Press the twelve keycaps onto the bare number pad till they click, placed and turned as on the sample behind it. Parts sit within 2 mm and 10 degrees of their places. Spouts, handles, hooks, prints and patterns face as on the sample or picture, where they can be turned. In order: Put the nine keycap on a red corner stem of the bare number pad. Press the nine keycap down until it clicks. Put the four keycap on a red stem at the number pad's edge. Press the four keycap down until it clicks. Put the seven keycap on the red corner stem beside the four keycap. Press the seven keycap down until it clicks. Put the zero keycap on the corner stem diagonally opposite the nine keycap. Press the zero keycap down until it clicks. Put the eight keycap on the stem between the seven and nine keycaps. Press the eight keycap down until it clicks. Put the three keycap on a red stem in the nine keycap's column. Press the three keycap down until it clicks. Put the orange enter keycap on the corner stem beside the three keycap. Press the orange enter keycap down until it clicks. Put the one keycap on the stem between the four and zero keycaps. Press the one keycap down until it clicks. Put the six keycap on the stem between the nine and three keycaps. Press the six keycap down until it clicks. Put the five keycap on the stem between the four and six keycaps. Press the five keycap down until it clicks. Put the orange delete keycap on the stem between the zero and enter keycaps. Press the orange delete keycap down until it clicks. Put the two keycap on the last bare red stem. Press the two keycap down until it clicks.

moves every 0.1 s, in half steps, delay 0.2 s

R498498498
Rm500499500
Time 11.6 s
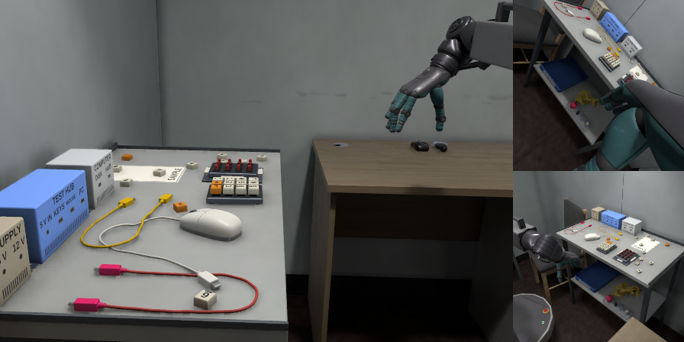C516 R595548521500600500404500471093t515490622i521603619m504605623r487605619l472601598e621499507

Ri498500500m500485501r500493502l500498501
Ri496500500m500461494r500464501l501481507
Ri495500500m501443477r501442485l504457503
Rm502450466r503440464l509440481
Rm502472471r504463462l509453467
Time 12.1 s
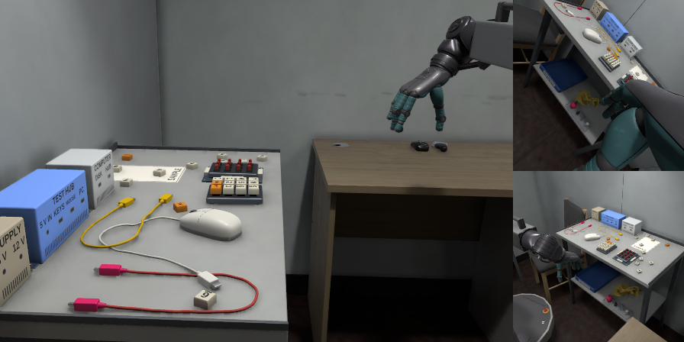C516 R595548521500600500404500471079t515490622i517603619m504565617r487569620l473580605e621499507

Rm501490485r503485473
Rm501497494r501497492l502496488
Rr500499497l502499498
Rr500500498l501499498 B501497500
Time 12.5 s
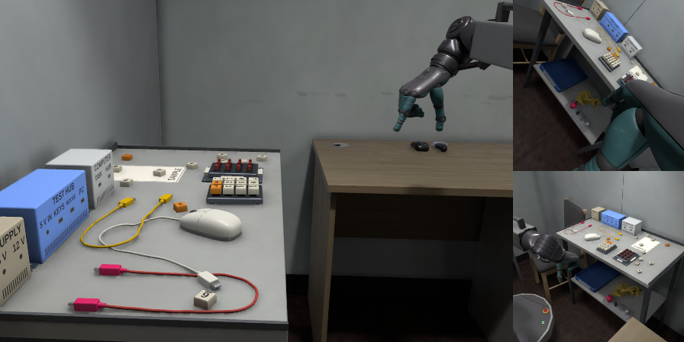C516 R595548521500600500404500471065t515490622i516603619m506537588r491532581l481534574e621499507

B502488500
B504475500
Rr500500498l501500498 B507463500
Rl501500499 B509452500
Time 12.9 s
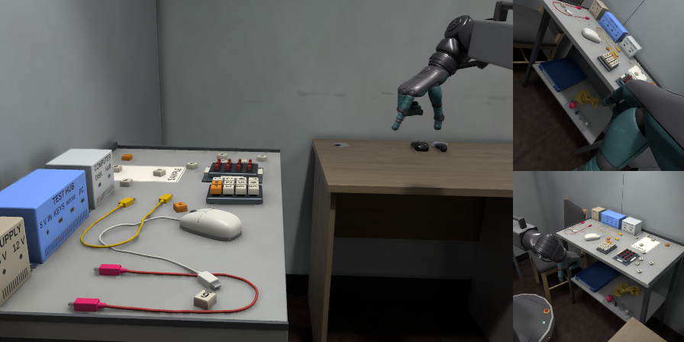C516 R593548525500600500404500471065t515490622i516603619m507536587r491532580l481532572e619499511

B510444500
B511439500
R500500500 B512436500
B512435500
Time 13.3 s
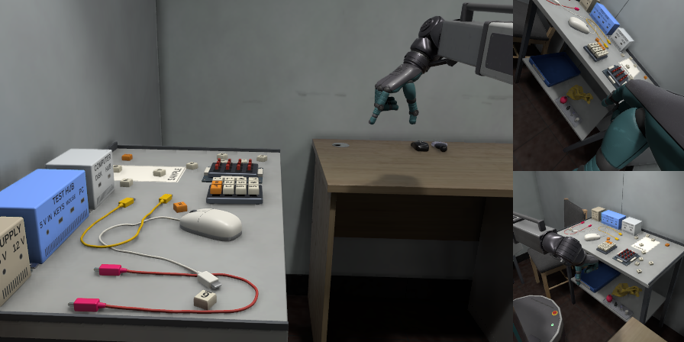C516 R584548543500600500404500471065t515490622i516603619m507536587r491532579l482532571e611499526

B512437500
B511441500
B509448500
B507458500
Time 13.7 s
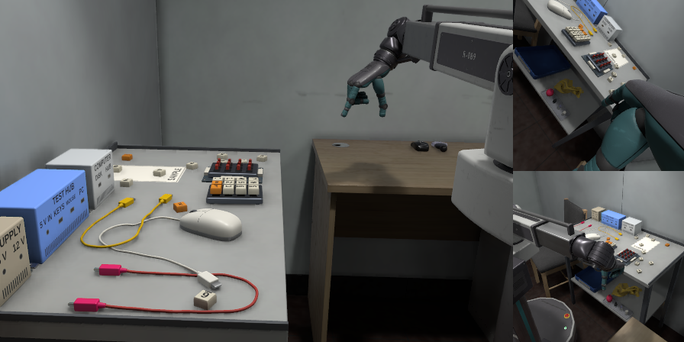C516 R570549570500600500404500471065t515490622i516603619m507536587r491532579l482532571e596499555

B506470500
B504482500
hold
hold
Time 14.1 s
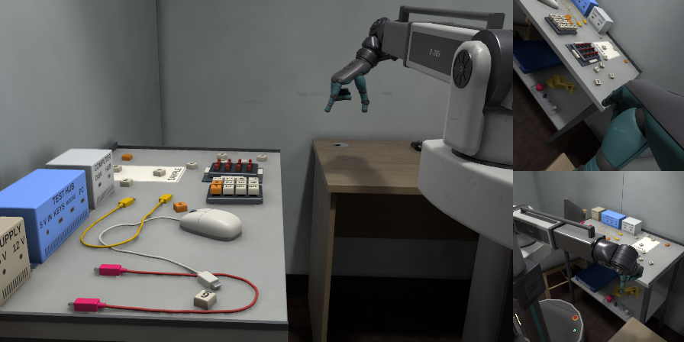C516 R564548582500600500404500471065t515490622i516603619m507536587r491532579l482532571e591499566

hold
hold
hold
hold
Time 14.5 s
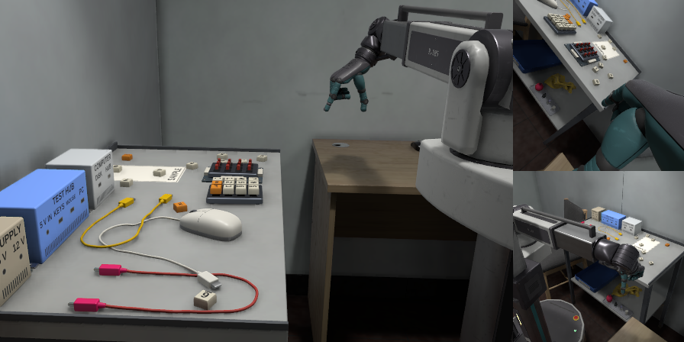C516 R564548582500600500404500471065t515490622i516603619m507536587r491532579l482532571e590499568

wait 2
R498500498e502500502
hold
Re502498500
Re502496500
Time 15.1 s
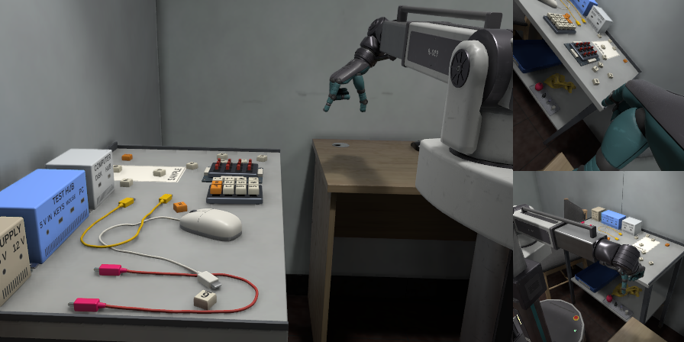C516 R563548582500600500404500471065t515490622i516603619m507536587r491532579l482532571e590499568

Re502492500
Re504496502
Re502496500
R500498498
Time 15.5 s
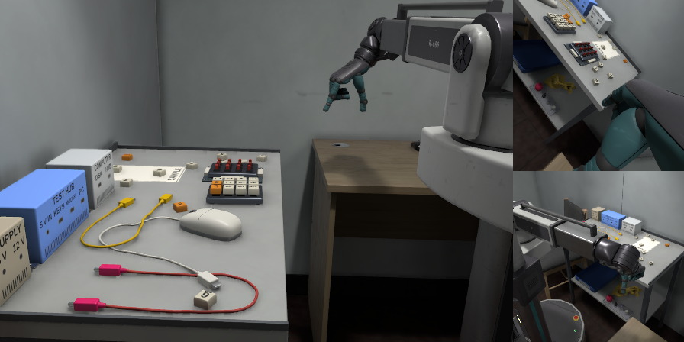C516 R563548582500600500404500471065t515490622i516603619m507536587r491532579l482532571e590498568

R500496498e502496500
hold
R498496498
hold
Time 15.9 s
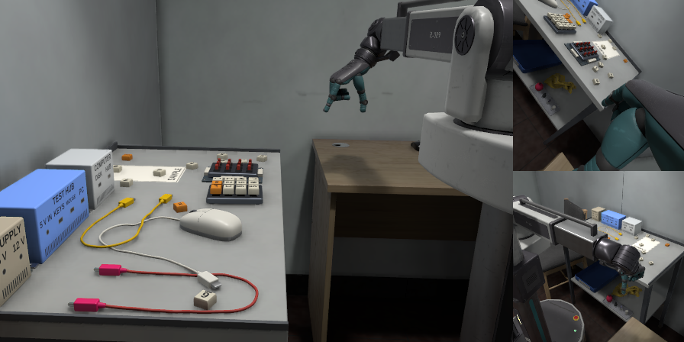C516 R564548582500600500404500471065t515490622i516603619m507536587r491532579l482532571e590497568

hold
R481500493500502500500t500501500
R459502485t500504500i500496501
R424506474500504500500t500508500i499493502
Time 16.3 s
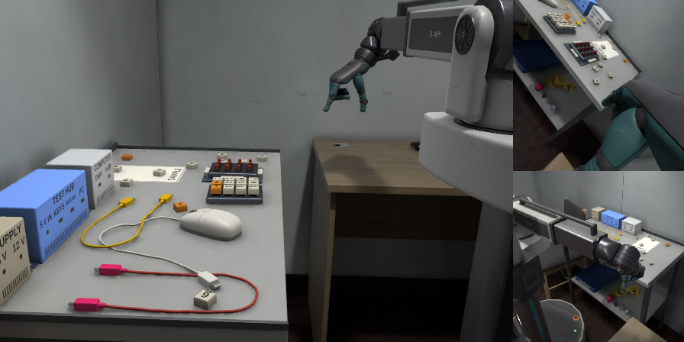C516 R563548582500600500404500471065t515490622i516603619m507536587r491532579l482532571e590497568

R397508464500506500500t500510500i499491502
R383510459500508500500t500511500
R376510455500510500500t500511500i500493502
R376512455500510502500t500511500
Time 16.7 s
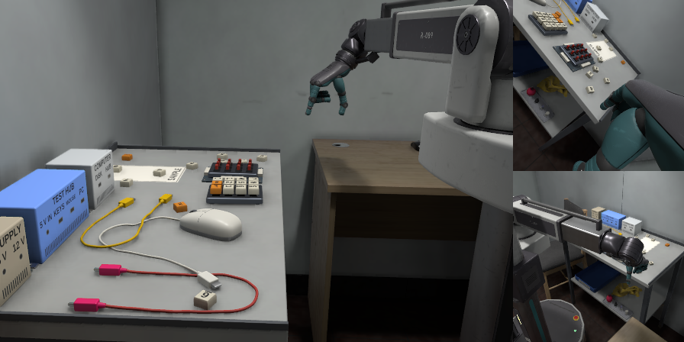C516 R543550576501600500403501475049t515501622i515594621m507536587r491532579l482532571e573499561

R374512455500508502500t500509500i500495501
R376512455500508502500t500507500i500493501
R376512455502508500500t500505500i500491501
R374512455502510502500t500504500i500490501
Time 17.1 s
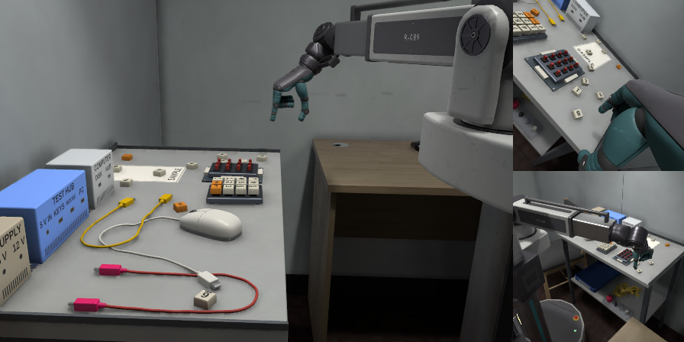C516 R517553567501600499402501481034t515513622i515587622m507536587r491532579l482532571e552501552

R374510455500510502500t500504500i500495500
R376510455500508502500t500504500i500497500
R374512455500508502500t500504500i500495500
R374514457500510502500t500498500i500501500m500500499r500499498l500500499
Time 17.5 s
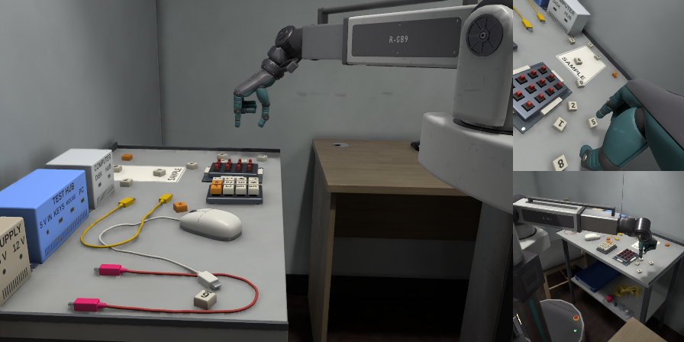C516 R494555559501600500401501487025t515518622i515579623m507536587r491532579l482532571e536503545

R374512455500510502500t500495500i500505500m499500500r500500499l501500500
R374512455500508502500t500499500i500502500
R374512455502508500500t500504500i500496500l500500501
R372512455502508500500t500505499i500501500
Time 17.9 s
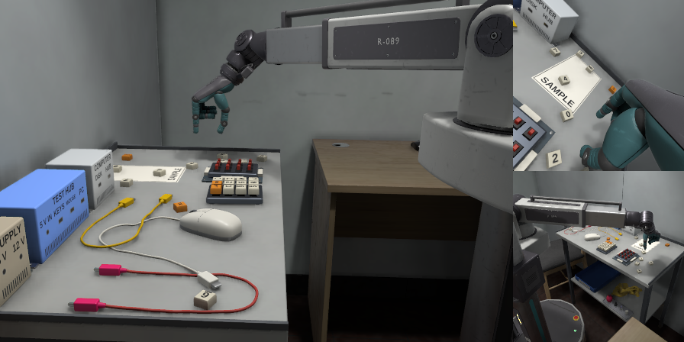C516 R468558551501600500400501493027t515516622i515580623m506536587r491531578l482532570e514505537

R374512455500508502500t501511498i501495500m501499497r500499496l501500497
R376512457500510502500t500501500i500504500m501500500r500500499l501500500
R376514457500510502500i499500500
R383528459500508502500i499502500r500500501
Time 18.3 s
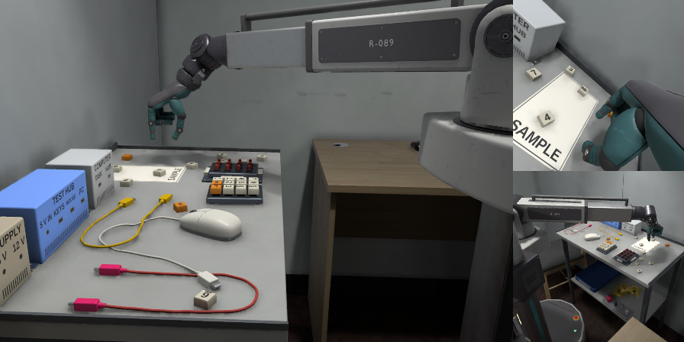C516 R442561542501600500400501499017t516524621i516576623m506536586r492531577l482532569e491507530

R397544466500506502500i500497499
R428552475502506502500t500501500i500504500
R459548487t501508498i501497500m500500498r500499498l500500499
R485530493t500499500i500498500m499500500r499500500l500501501
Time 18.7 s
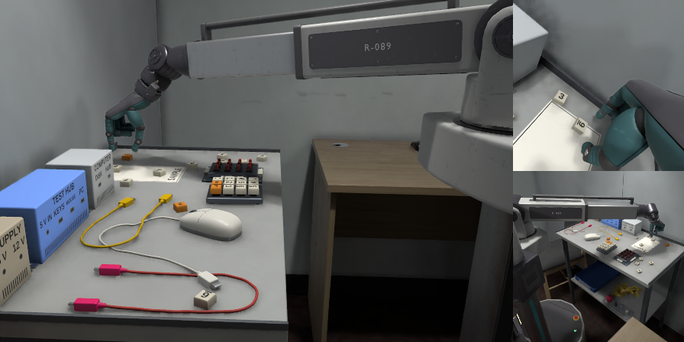C516 R420568534501600500400501505020t515521622i515577623m507536587r492531578l482532570e469512523

R496512498500500500500i500498500
Rt499496501i499499500m500500501
Ri500498500
Ri500497500r501500499l501500500
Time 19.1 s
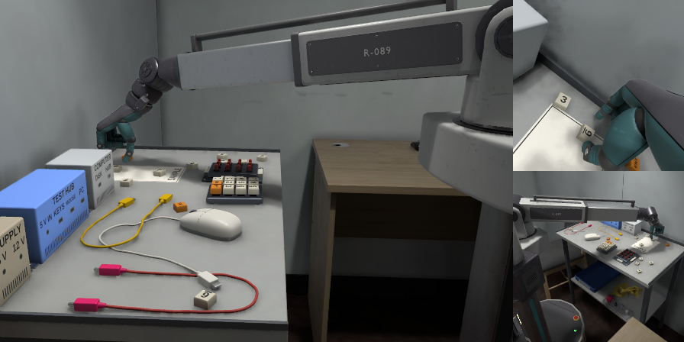C516 R416573533501600501400500506019t515522622i516577623m506536586r491532578l481532571e465519521

hold
R498498498
hold
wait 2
R500516498t500504500i499494500
